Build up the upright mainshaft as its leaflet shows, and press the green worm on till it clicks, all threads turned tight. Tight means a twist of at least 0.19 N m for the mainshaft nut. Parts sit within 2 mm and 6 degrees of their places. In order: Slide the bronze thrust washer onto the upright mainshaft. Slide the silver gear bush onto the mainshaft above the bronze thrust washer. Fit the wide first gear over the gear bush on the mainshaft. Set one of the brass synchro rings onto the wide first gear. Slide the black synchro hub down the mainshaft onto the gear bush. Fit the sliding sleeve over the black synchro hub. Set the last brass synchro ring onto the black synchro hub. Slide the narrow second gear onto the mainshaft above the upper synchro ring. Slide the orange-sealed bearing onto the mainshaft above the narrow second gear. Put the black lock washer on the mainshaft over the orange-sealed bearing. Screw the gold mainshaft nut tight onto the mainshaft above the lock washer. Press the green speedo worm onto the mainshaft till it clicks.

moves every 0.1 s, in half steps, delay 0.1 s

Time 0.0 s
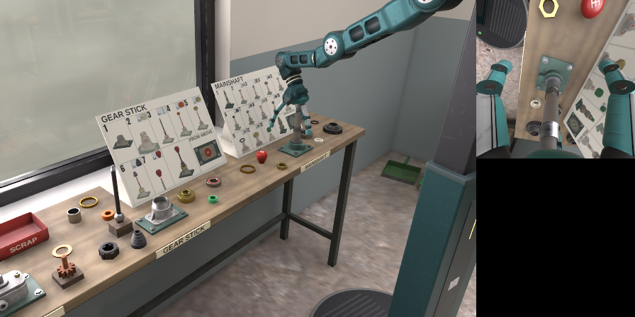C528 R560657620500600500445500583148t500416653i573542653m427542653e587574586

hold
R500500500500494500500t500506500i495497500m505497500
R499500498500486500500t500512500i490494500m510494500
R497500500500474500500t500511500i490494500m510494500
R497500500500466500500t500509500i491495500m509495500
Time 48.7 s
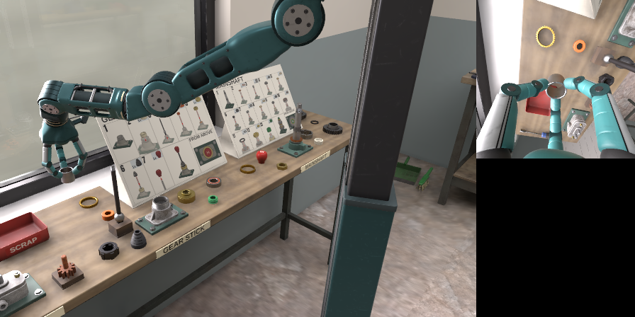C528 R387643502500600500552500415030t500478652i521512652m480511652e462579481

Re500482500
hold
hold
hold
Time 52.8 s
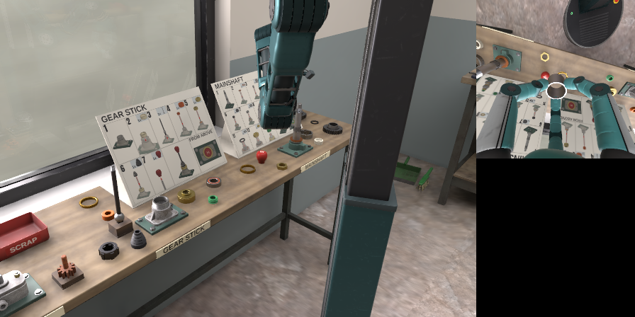C528 R542623578500600500415500447030t500478652i521512652m480511652e531606517

Ri483492492m516490492 B500500513
Ri483492492m516490492 B500500524
Ri483492492m516490492 B500500534
Ri483492492m516490492 B500500543
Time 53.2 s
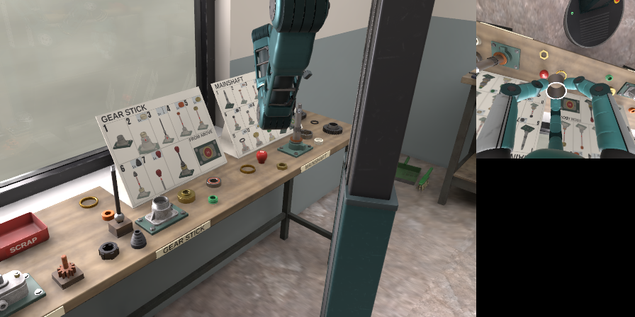C528 R537623577499600500418500443030t500478652i521512652m480511652e528606515

R498500497i483492492m516490492 B500500551
R499500498i483492492m516490492 B500500558
Ri483492492m516490492 B500500565
R498498501i483492492m516490492 B500500571
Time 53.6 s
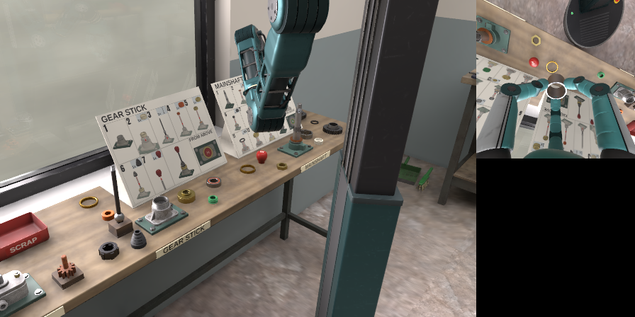C528 R520623573500600500427500431030t500478652i521512652m480511652e521606510

Ri483492492m516490492 B500500576
Ri483492492m516490492 B500500580
R500500497i483492492m516490492 B500500582
Ri483492492m516490492 B500500584
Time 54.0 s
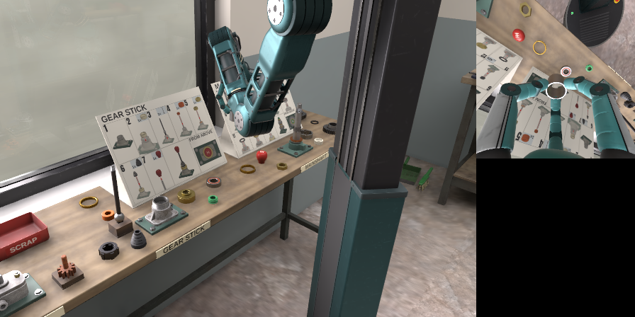C528 R498623563500600500445500417030t500478652i521512652m480511652e513606502

Ri483492492m516490492 B500500585
Ri483492492m516490492 B500500584
Ri483492492m516490492 B500500582
Ri483492492m516490492 B500500578
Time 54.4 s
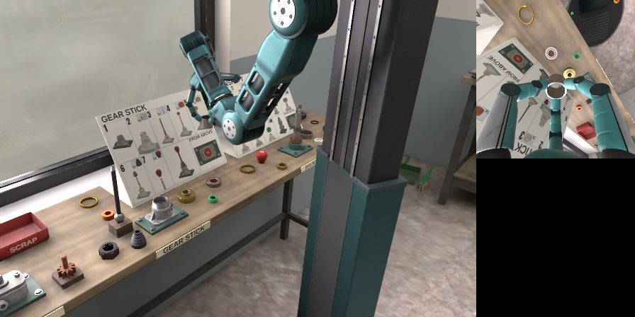C528 R477623547500600500466500406030t500478652i521512652m480511652e506606491

Ri483492492m516490492 B500500575
Ri483492492m516490492 B500500569
Ri483492491m516490492 B500500563
Ri483492491m516490492 B500500555
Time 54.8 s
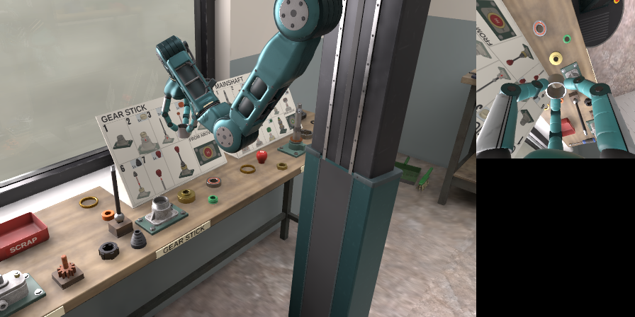C528 R463623529500600500487500401030t500478652i521512652m480511652e503606481

Ri483492492m516490492 B500500547
Ri483493492m516490492 B500500538
Ri483493492m516490492 B500500529
R501498502i483493492m516490492 B500500519
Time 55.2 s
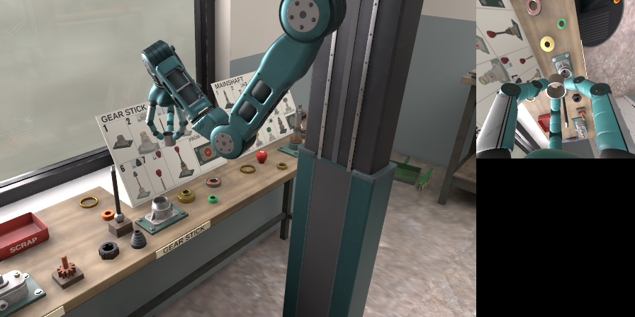C528 R456623516500600500500500400030t500478652i521512652m480512652e502606475

Ri483493492m516490492 B500500509
R500500503i483493492m516490492 B498500502
R500500503i483493492m516490492 B492500500
Ri483493492m516490492 B484500499
